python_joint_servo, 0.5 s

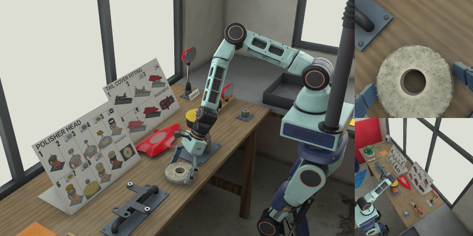R joints -5 68 45 109 62 -29 78, 435 395 13, 25 36 -90, 82 -58 0, 138. Torso joints 416. Base. Camera -304 1548 1093, 47 -72 -51, -84 -54 -1
arm.servo_j([-0.089, 1.191, 0.779, 1.899, 1.087, -0.499, 1.354])
arm.gripper.move(0.138)
torso.move(0.416)
base.move(0.000, 0.000, 0.000)

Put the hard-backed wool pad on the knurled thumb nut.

arm.servo_j([-0.088, 1.191, 0.780, 1.900, 1.084, -0.501, 1.356])
arm.gripper.move(0.114)
